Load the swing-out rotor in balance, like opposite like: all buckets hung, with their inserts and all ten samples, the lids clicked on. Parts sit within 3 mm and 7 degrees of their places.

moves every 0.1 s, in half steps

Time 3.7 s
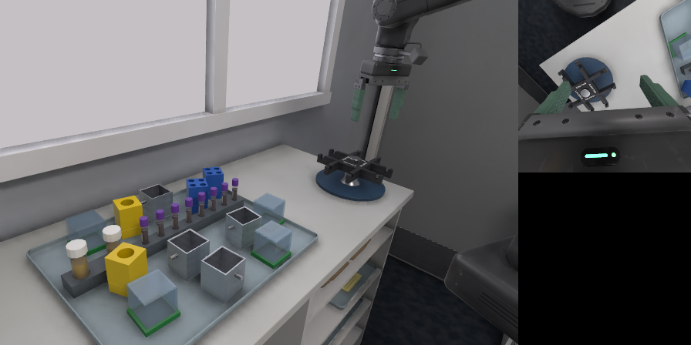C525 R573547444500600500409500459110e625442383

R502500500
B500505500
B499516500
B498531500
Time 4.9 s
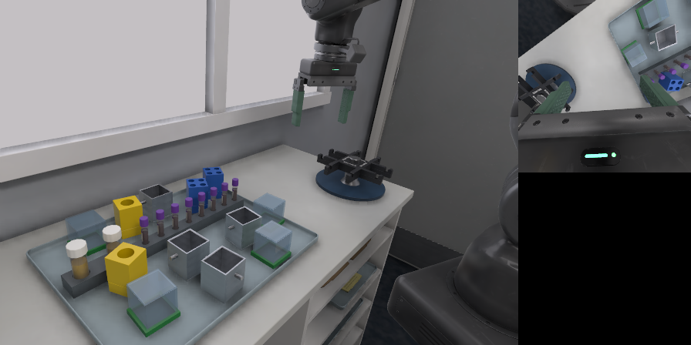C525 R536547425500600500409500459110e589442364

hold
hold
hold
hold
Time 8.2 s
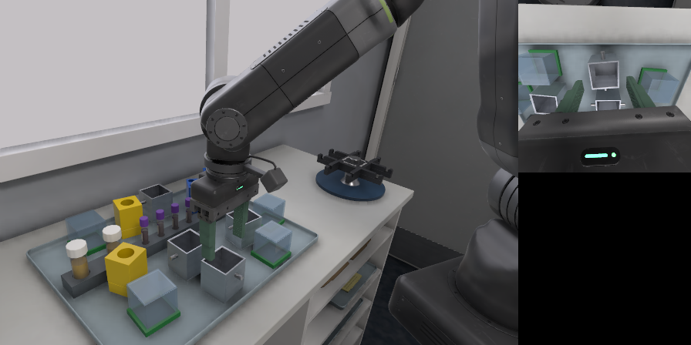C525 R492586363500600500443500418068e549456348

R502542500
R500534500
R502532500
R502530500
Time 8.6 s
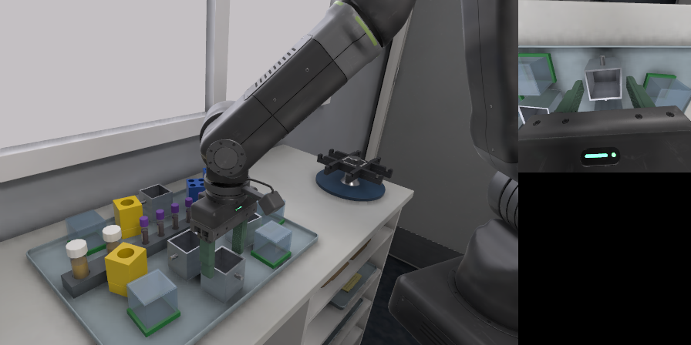C525 R492594362500600500443500418068e543460348

R502522500
R502512500
hold
R502502500
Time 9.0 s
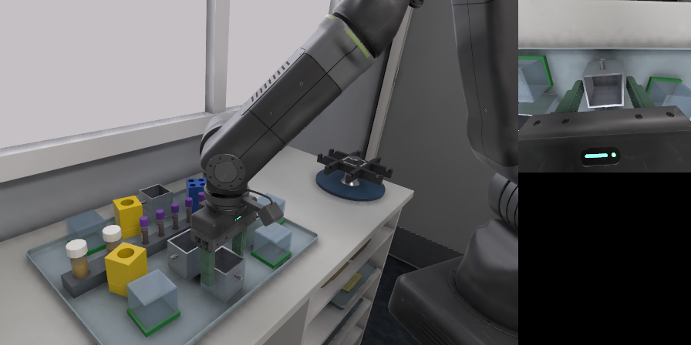C525 R492598362500600500443500418068e541462348

R502500500500500500494
hold
R502498500500500500494
hold
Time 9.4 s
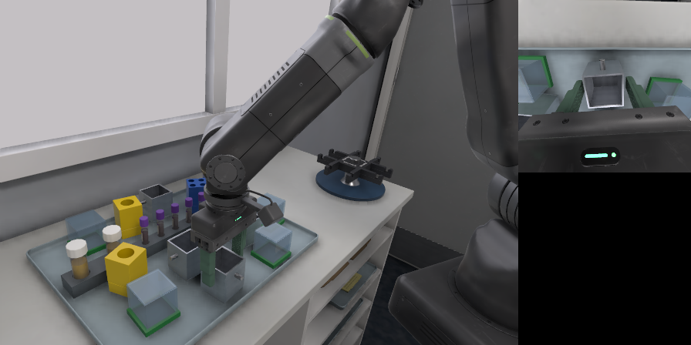C525 R492598362500600500443500418062e541462348

R502498500500500500494
hold
R502498500500500502494
hold
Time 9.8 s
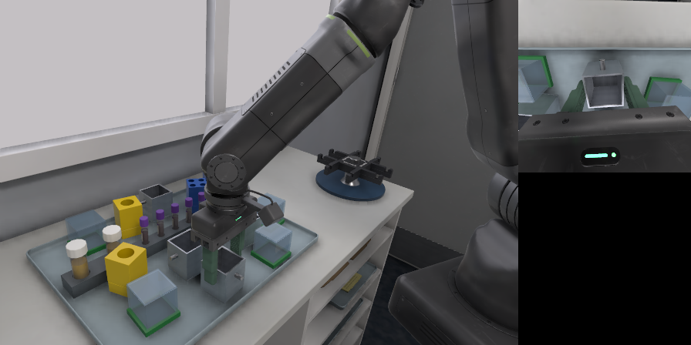C525 R492598362500600500443500418056e541462348

R502500500500500500494
hold
hold
hold
R500486500500500500494
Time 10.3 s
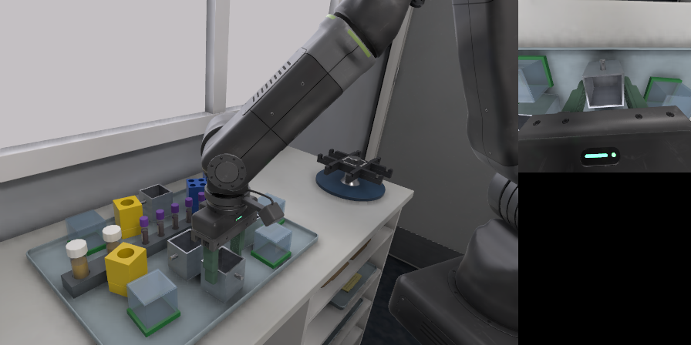C525 R492598362500600500443500418054e541462348

R500468500
R502442500
R504424501
R504422503
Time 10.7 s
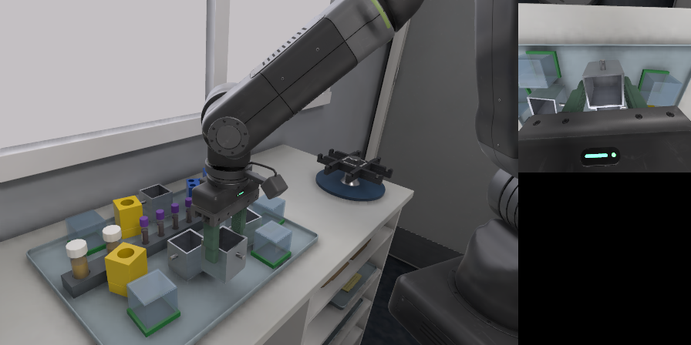C525 R492585362500600500443500418054e549456348

R503432504
R515448520
R531464540
R548474561500502500500
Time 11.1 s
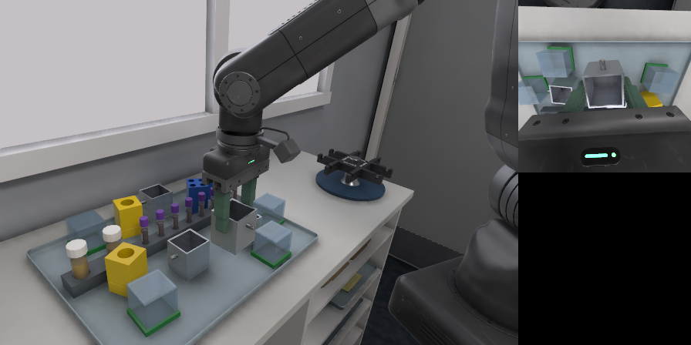C525 R496575368500600500443500418054e558451351

R557478574
R564482581
R566484583
R565486585500502500500
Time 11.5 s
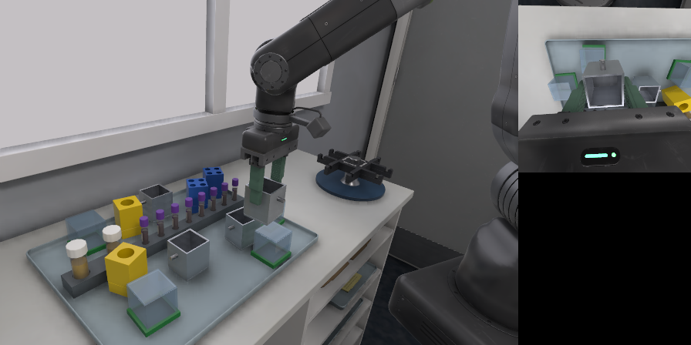C525 R510571386500600500442500418054e568447357

R565488585
R565490585502502498500
R565492585502502498500
R566492583
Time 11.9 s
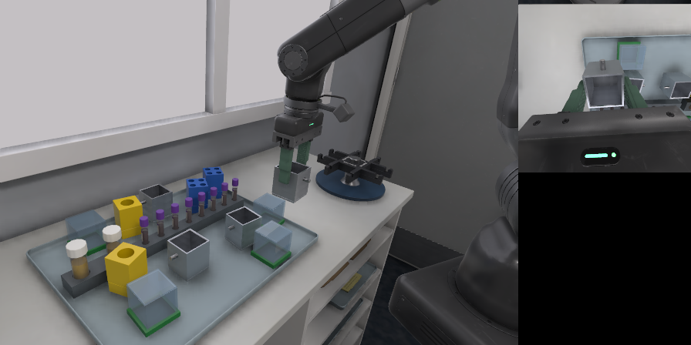C525 R524569404500600500441500419054e575445364

R566492583500502500500
R567494586502504500500
R567494586502504500500
R565494585500504498500
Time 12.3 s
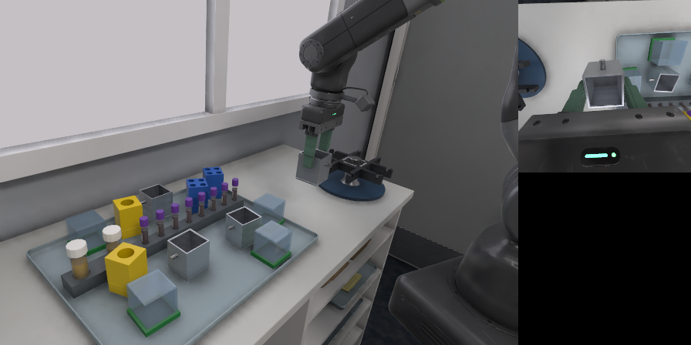C525 R538568422499600500439499421054e579445370

R565496585
R565498585502502500500
R565498585502504500500
R565498585
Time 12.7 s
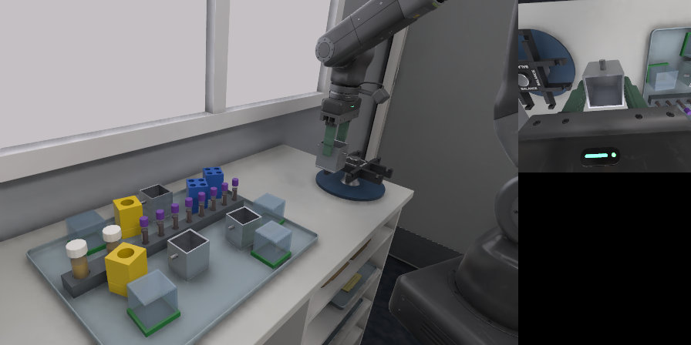C525 R552568441500600500437499422054e582446379

R565498585500504498500
R565498585
R563500585502502500500
R563502585502502500500
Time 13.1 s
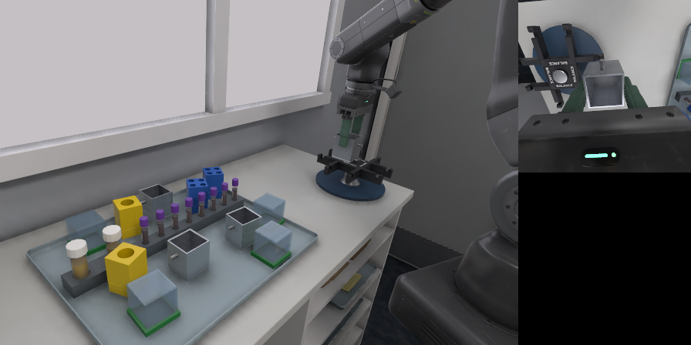C525 R566568459499600500435499424054e585449390

R566502583
R566502583500502498500
R564504583
R564506583502502500500
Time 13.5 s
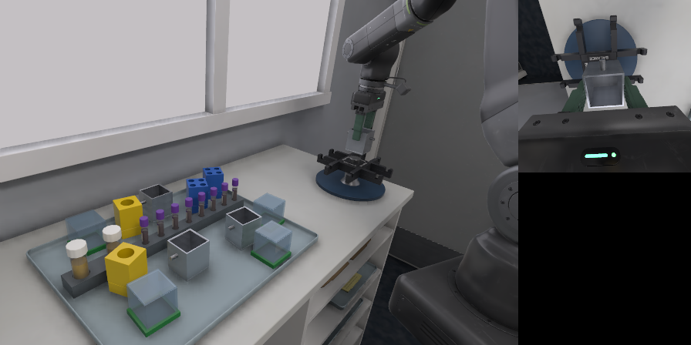C525 R580569478500600499435500424054e588455402

R564508579502502500500
R559512572
R550516563
R534518545
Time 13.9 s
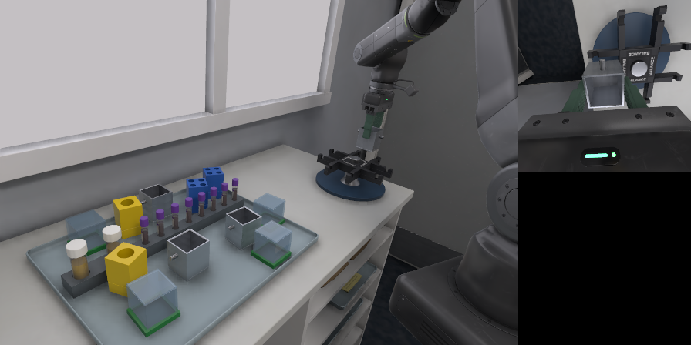C525 R592573493500600500434500425054e592462415

R519516525
R507508509
hold
hold
hold
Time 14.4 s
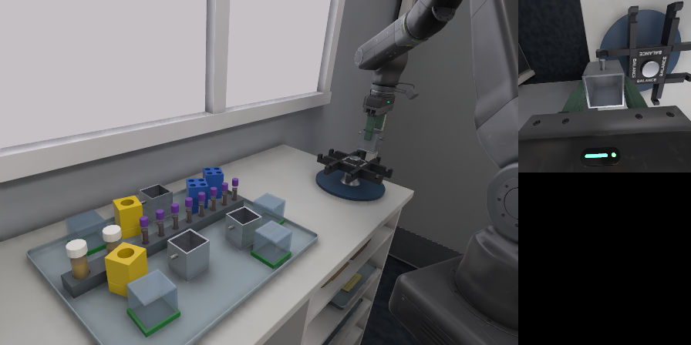C525 R594575495500600500434500425054e593464418

hold
hold
R499496496
hold
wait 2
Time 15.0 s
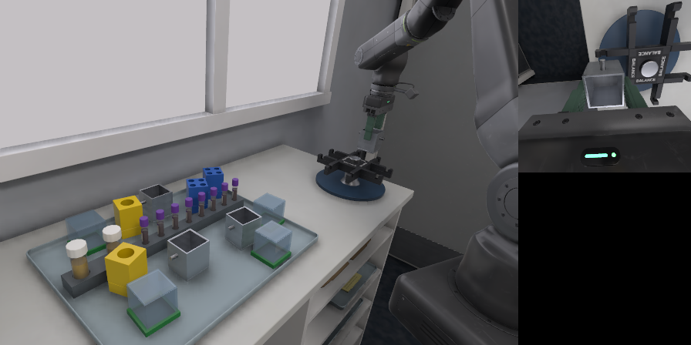C525 R593574495500600500434500425054e593464418

R501508496
R501518496
R501522496
R500520498
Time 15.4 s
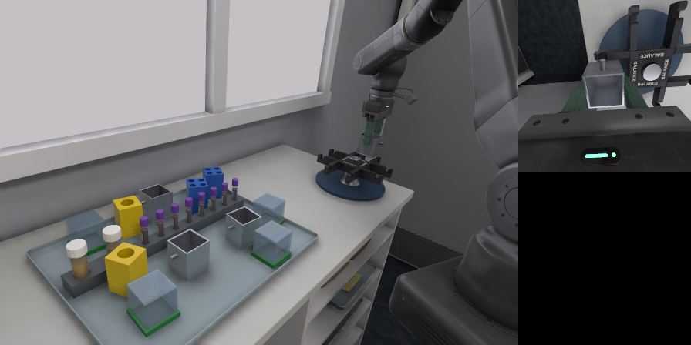C525 R594579495500600500434500425054e593465419

R500528498
R500538498
R500544498
R500540498
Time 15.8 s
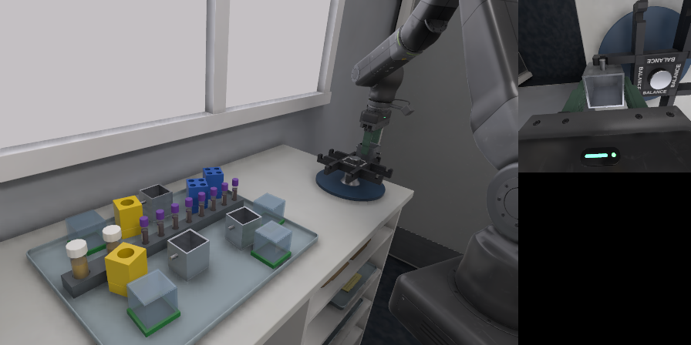C525 R594587495500600500434500425054e592469423

R500532498
R500522498
R500514498502498502500
R501508496500494502500
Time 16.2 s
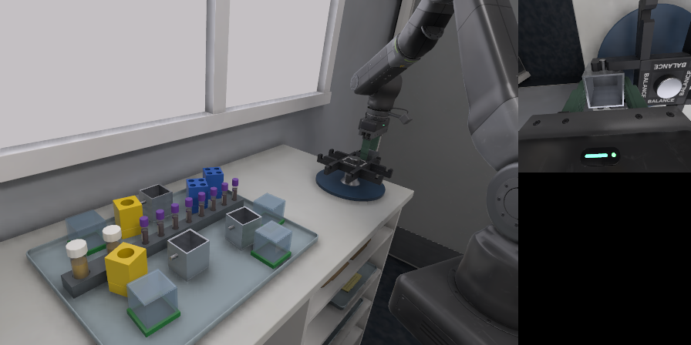C525 R594592495499600500435500424054e592471426

R500502498500496500500
hold
hold
R500500498500498500511
hold
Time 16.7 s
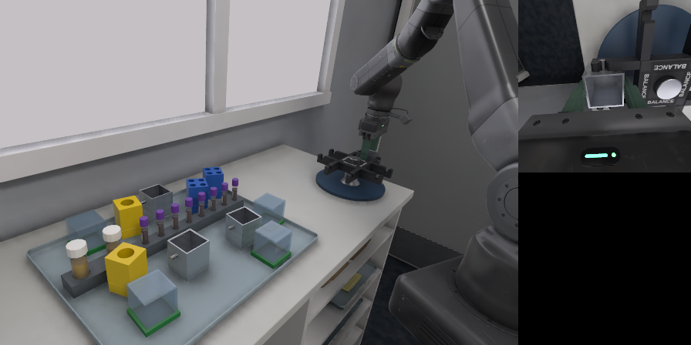C525 R594592495499600500435500424054e591472426

hold
hold
hold
hold
R498484498
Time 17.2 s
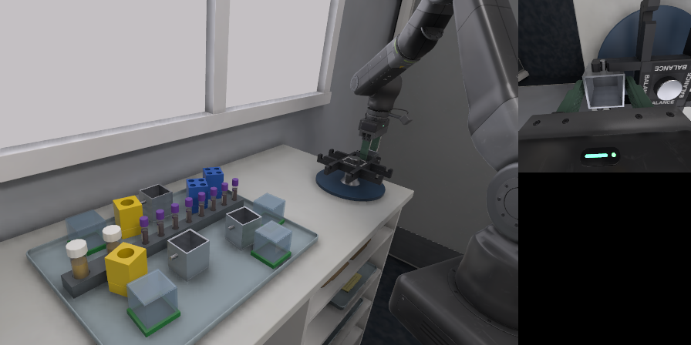C525 R594593495499600500436500423065e592472426

R498468498
R498452498
R495446493500500500503
R481454477
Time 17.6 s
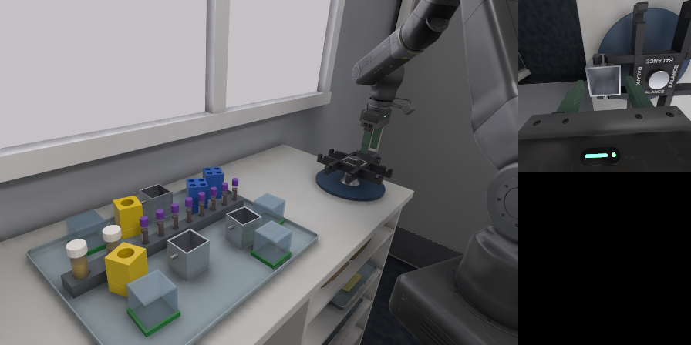C525 R593584495499600500436500423065e592467422

R463468459
R443478440
R431482428
R427488424
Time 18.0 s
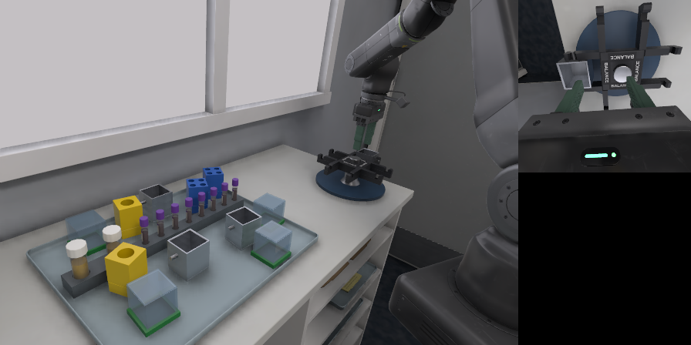C525 R582578483500600500436500423068e588460412

R428490422
R428494422
R426494422
R425496424
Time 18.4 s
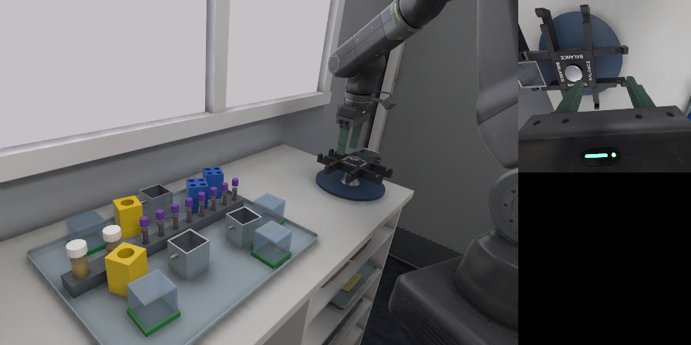C525 R566577467500600500436500423068e581455400

R427496424
R427498424
R427498424500498500500
R428500422
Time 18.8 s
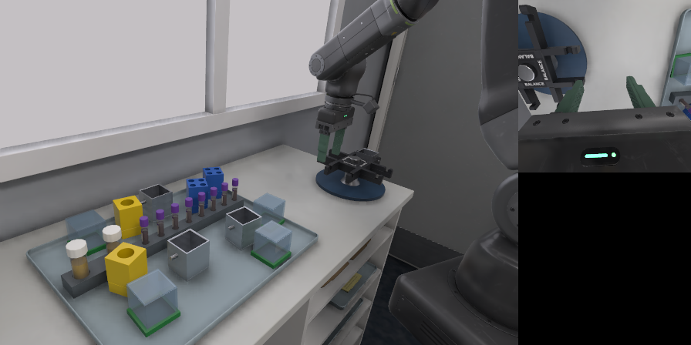C525 R550577450500600501436501423068e576452390

R428500422
R427500424
R427500424
R427502424
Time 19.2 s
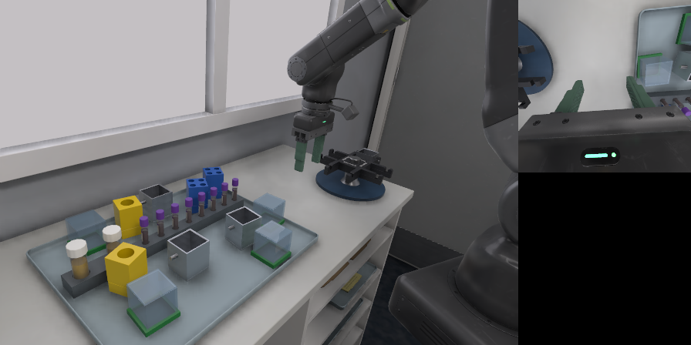C525 R533577434500600501436501423068e570451382

R428502422
R428504422
R427504424
R427504424
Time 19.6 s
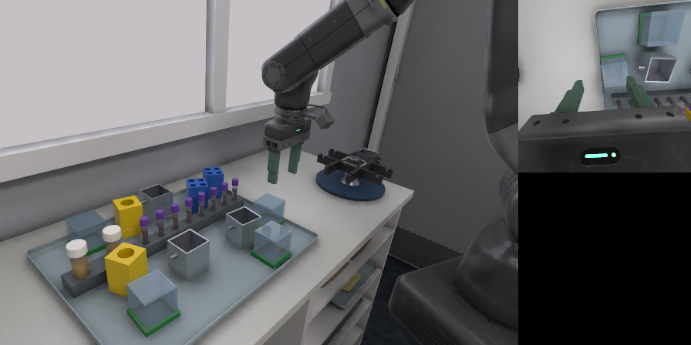C525 R517578417500600501436501423068e563451374

R427504424498498502500
R429504424
R429506426
R429506424
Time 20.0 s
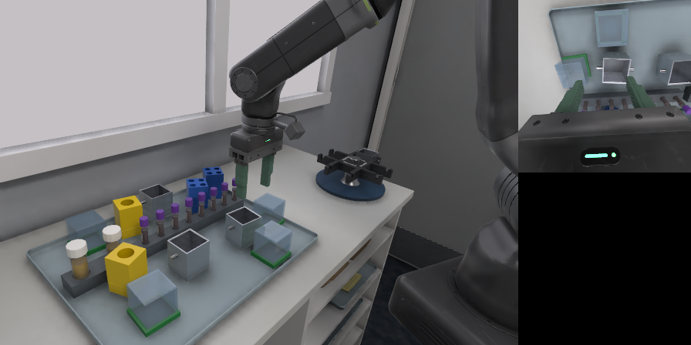C525 R501579401500600500437500422068e555454367

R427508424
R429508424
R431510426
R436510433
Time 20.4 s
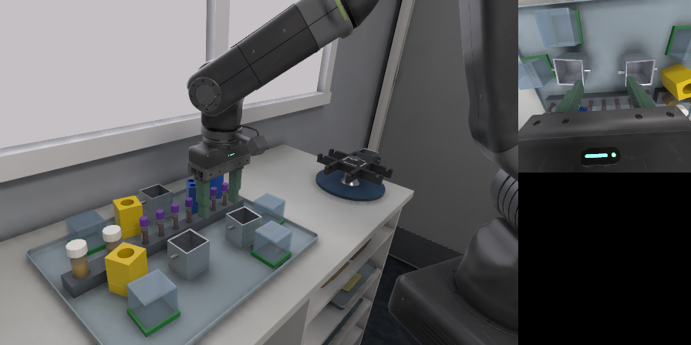C525 R485581384500600500437500422068e547458359

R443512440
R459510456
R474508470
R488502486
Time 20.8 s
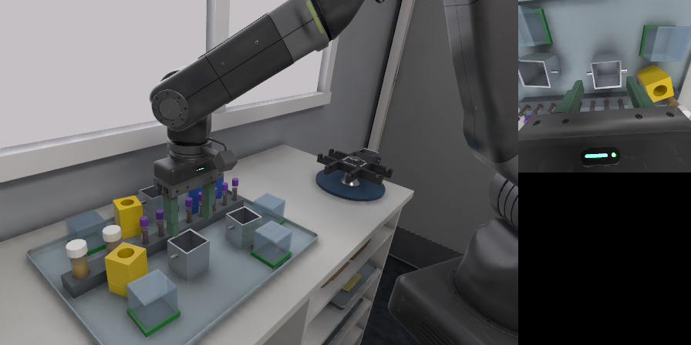C525 R475584374500600500437500422068e540462354

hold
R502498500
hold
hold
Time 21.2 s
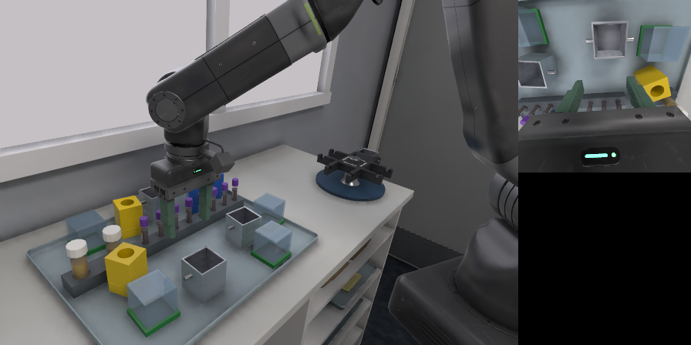C525 R474584374500600500437500422068e540463354

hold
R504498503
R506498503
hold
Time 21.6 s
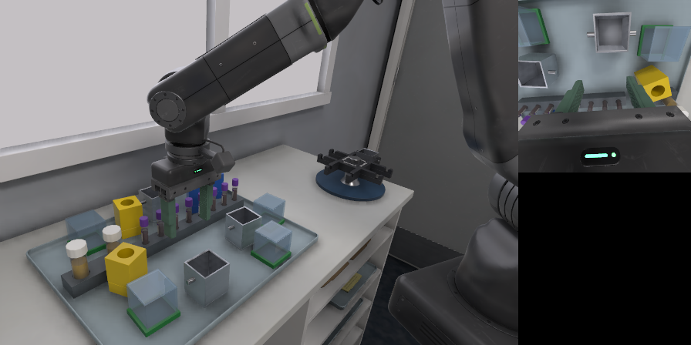C525 R475584374500600500437500422068e540462354

hold
hold
R507496493
R514492484500502500500
R524492471500504500500
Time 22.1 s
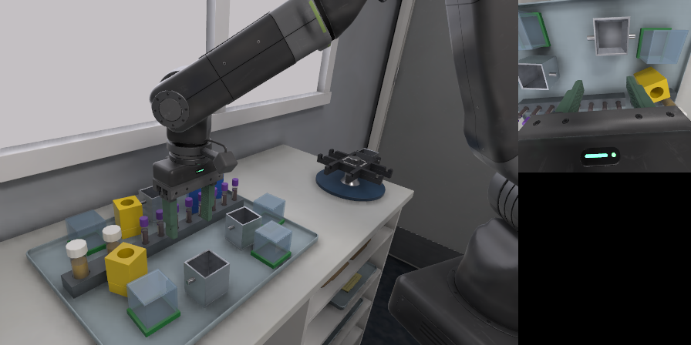C525 R476583372500600500437500423068e542461353

R532496458500504500500
R537500452500504500500
R536502454500504500500
R529504465500504500500
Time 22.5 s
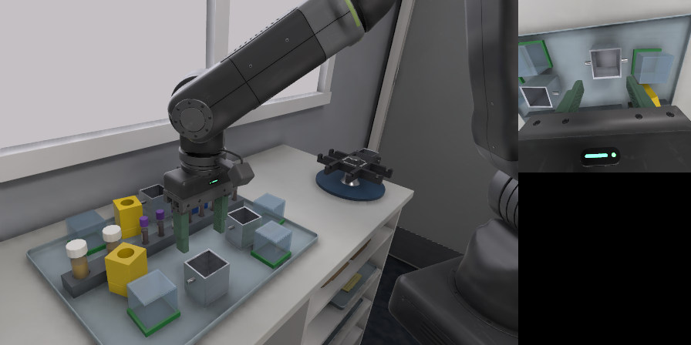C525 R483583363500600500434500425068e546458349

R517504478
R510504489
hold
hold
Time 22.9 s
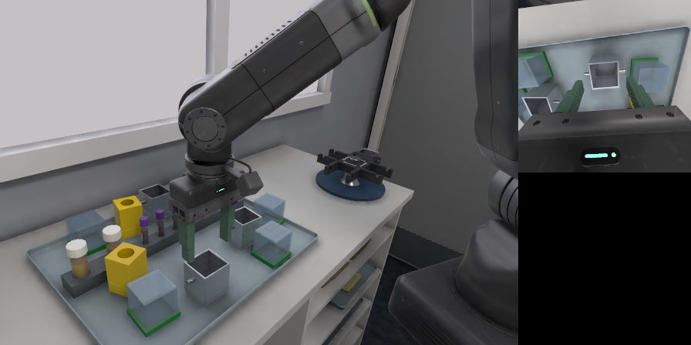C525 R485584360500600500433500425068e547458347

hold
R502512502
R500526502
R500534500
R502532500
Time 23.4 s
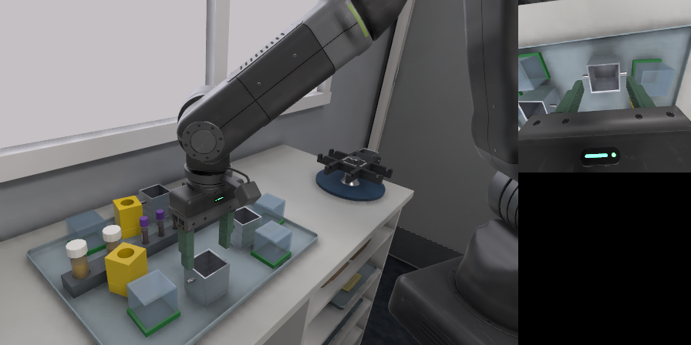C525 R485589360500600500433500425068e544460347

R504524501
R502514500
R502508500
R502506500
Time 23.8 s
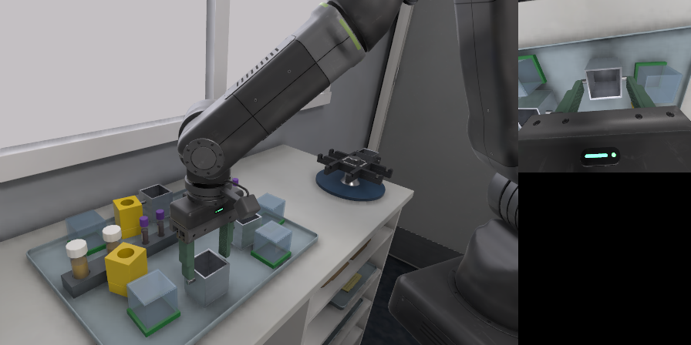C525 R485593360500600500433500425068e541462347

hold
hold
R502498500500502500494
hold
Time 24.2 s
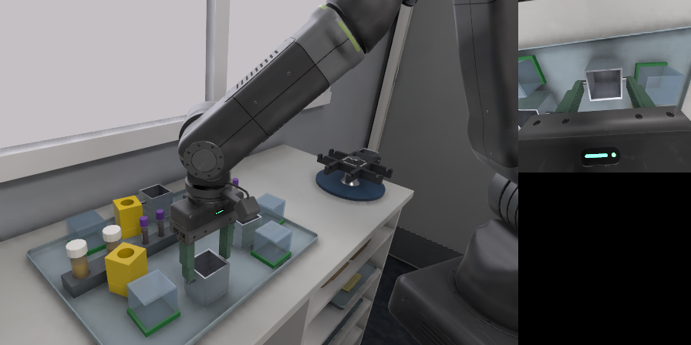C525 R485594360500600500433500426068e541462347

R500500500500500500494
R500500500500498500494
hold
R504498501500500500494
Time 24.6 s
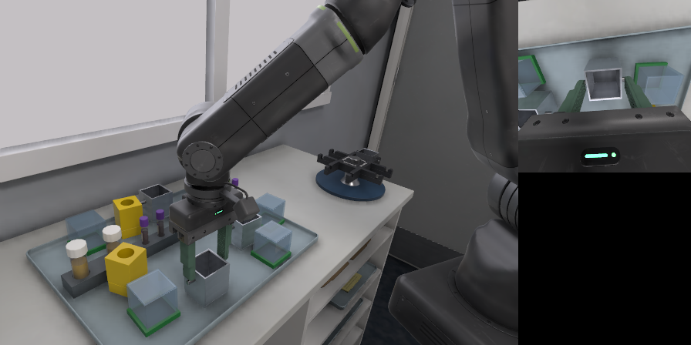C525 R485594360500600500433500425062e541462347

hold
R502498500500500500494
hold
R502498500500500500494
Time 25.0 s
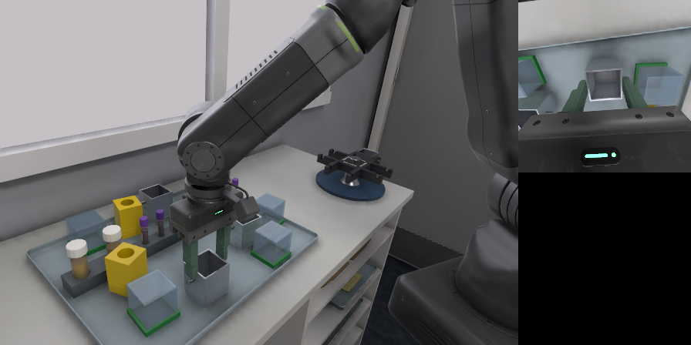C525 R485594360500600500433500425054e541462347

hold
R502498500500500500494
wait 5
R502484500
R502466502
R502446502
R507434507500498500500
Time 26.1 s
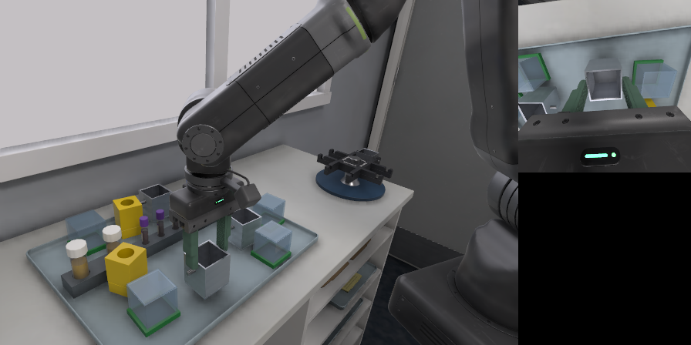C525 R485587360500600500433500425054e545459347

R525436527500490500500
R542444552500482500500
R555454570500472500500
R562462581500464500500
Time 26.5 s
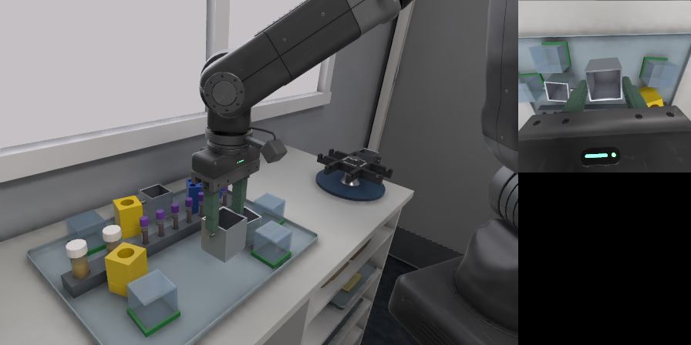C525 R493575370500600500444500417054e557452352

R565468585500462500500
R567474588500462500500
R569478588502462500500
R569482588502462498500
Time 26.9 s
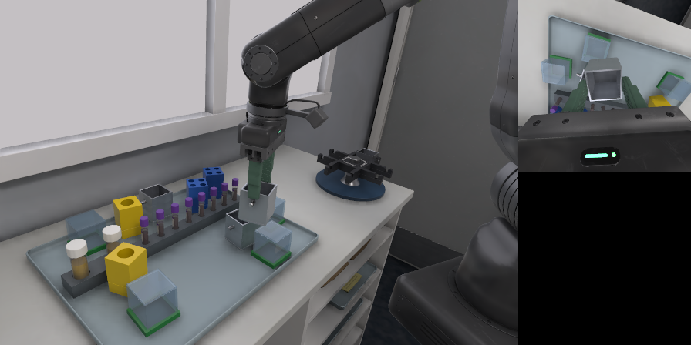C525 R507569388499600499470499405054e568447359

R569484588502460498500
R569486588500460500500
R571486588500462500500
R571488590502462498500
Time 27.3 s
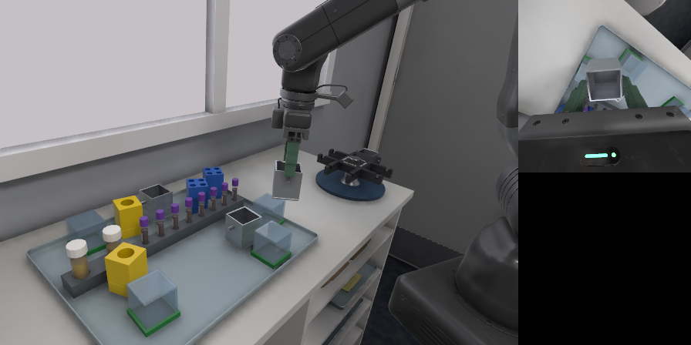C525 R522566407500600499499499400054e575445365

R569490590502460498500
R569492590502460500500
R569494590502462500500
R569496590500462500500
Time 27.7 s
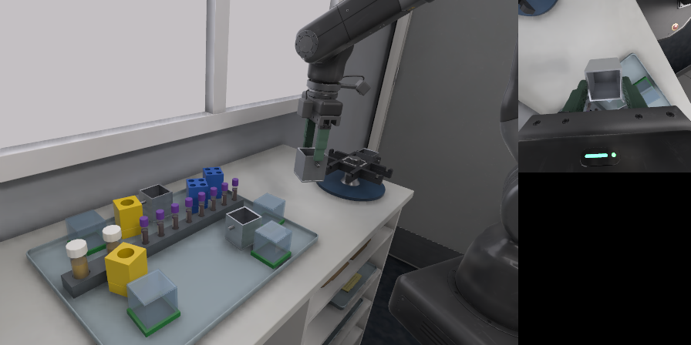C525 R537565427500600500528500404054e580445372

R569498590500462498500
R569500590502462498500
R569504590502460500500
R569506588502460500500
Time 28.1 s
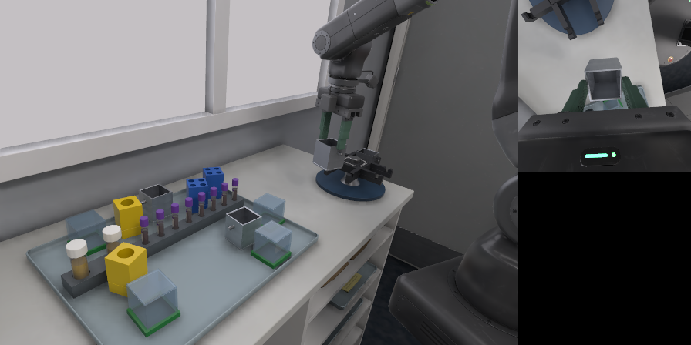C525 R552565446500600500554500416054e582447382

R564512581500464500500
R555516572500468498500
R540520552502476498500
R522520529502486500500
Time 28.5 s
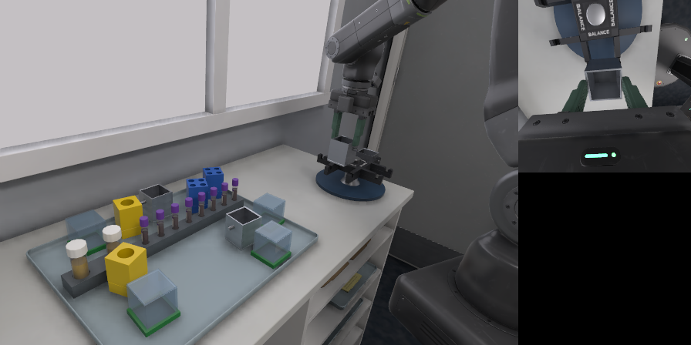C525 R563569461500600500573500431054e583451392

R509512511502494500500
hold
R500498498
R500498498500500500500
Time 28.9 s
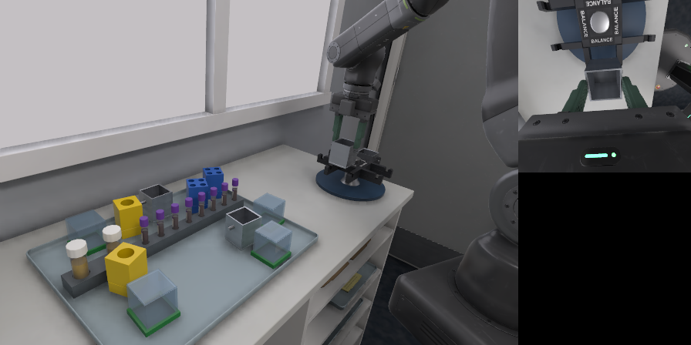C525 R564570463500600501574500433054e583452394

hold
R500506498
R500514498
R500518498
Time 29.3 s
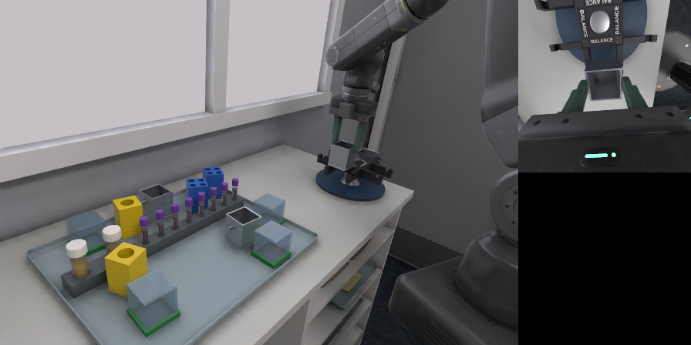C525 R564573463500600501574500433054e582452395

R500522498
R500530498
R501538496
R503542496
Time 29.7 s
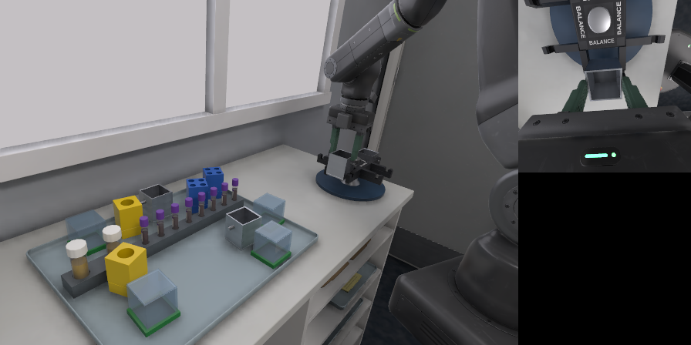C525 R564580463500600500574500433054e580455399

R502542498
R502532498
R500522498
R500514498500496500500
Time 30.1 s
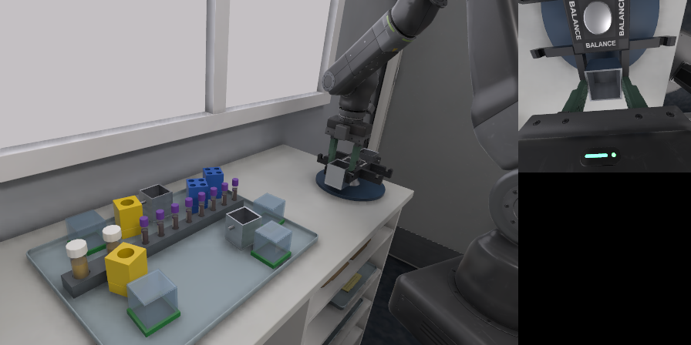C525 R564587463500600500575500433054e578458403

R500508498500494500500
R502502498
hold
hold
R502500498500498500511
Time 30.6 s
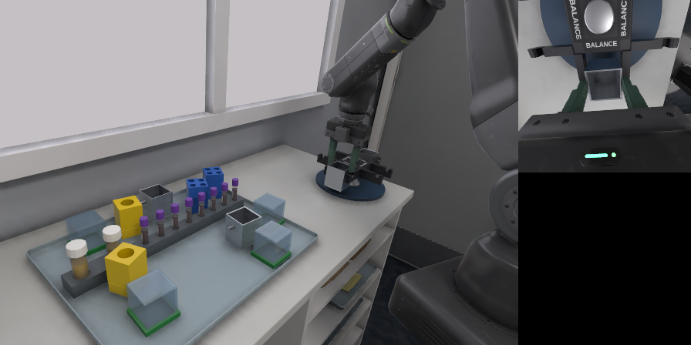C525 R564588463500600500576500435054e578458404

hold
hold
hold
hold
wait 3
